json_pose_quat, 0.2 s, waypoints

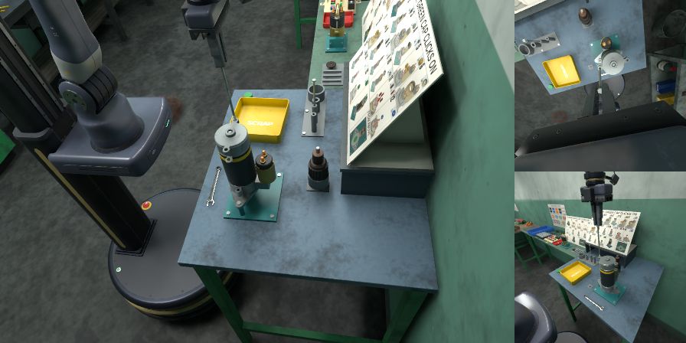R 466 -68 401, 0 -1 -100, 0 -100 1, 9. Base. Camera 705 -664 793, -22 61 -76, 97 17 -14
{"arm": {"position": [0.466, -0.068, 0.401], "rotation": [0.004, 1.000, 0.001, -0.002], "gripper": 0.009}, "base": [0.000, 0.000, 0.000]}

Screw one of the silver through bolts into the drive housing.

{"arm": {"position": [0.465, -0.068, 0.394], "gripper": 0.005}}
